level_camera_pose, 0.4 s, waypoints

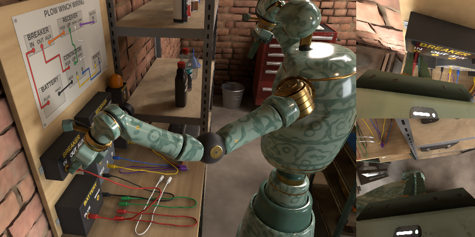R 312 376 1200, -35 94 2, 6 0 100, 6. L -301 527 636, -63 77 10, 15 0 99, 13. Base. Camera 794, 0 50 87, 100 0 0
R578594550465594502506500600006 L425632409437577510515500599013 B500500500

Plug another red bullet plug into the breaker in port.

R578594550466594502506500600008 L422632409436576509515500599000
